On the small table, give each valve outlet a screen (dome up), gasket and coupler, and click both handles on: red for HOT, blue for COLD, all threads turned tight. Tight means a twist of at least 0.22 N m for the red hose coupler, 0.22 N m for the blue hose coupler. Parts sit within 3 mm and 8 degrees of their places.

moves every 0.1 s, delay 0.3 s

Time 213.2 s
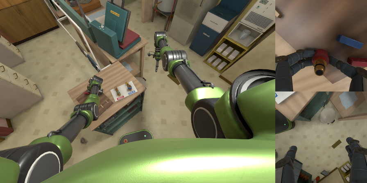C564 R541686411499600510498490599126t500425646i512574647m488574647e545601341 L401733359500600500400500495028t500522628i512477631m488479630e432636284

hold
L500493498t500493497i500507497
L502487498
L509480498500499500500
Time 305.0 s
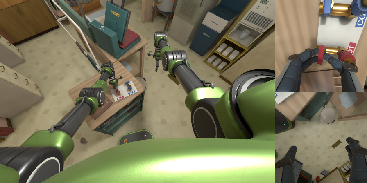C564 R541686411499600510498490599126t500425646i512574647m488574647e545601340 L447718369494599510546512412007t500511643i512488646m488487646e442623300

L498502498
hold
L498501496
L498500497
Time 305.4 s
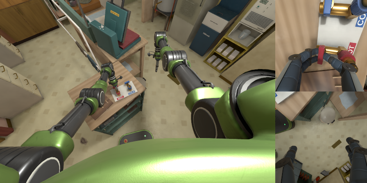C564 R540686411499600510498490599126t500425646i512574647m488574647e545601341 L446718369494599510547512412007t500512643i512488646m488487646e442623300

hold
L499501498
L499502498
hold
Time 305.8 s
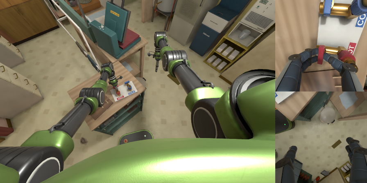C564 R540686411499600510498490599126t500425646i512574647m488574647e545601341 L446718369494599510547512412007t500512643i512488646m488487646e442623300

L498502497
L497501496
L497500496
hold
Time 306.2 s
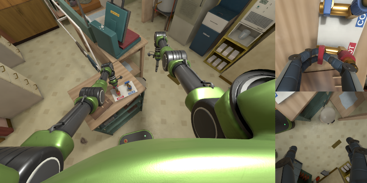C564 R540686411499600510498490599126t500425646i512574647m488574647e545601341 L447718369494599510547512412007t500512643i512488646m488487646e442622301

L497498497
L498499497
L498500498
L499501499
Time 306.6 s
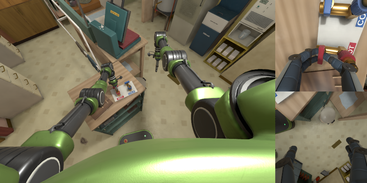C564 R540686411499600510498490599126t500425646i512574647m488574647e545601340 L446718369494599510547512412007t500512643i512488646m488487646e441623299

L499502499
hold
L497501498
L497500499
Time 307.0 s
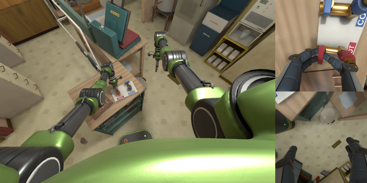C564 R540686411499600510498490599126t500425646i512574647m488574647e545601341 L446718369494599510546512412007t500512643i512488646m488487646e442623301

L497499500
hold
L498498499
L499498499
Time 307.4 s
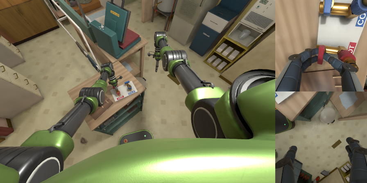C564 R540686411499600510498490599126t500425646i512574647m488574647e544601341 L446718369494599510546512412007t500512643i512488646m488487646e441622301

L499500498
hold
L499501498
L499501499
L499500500
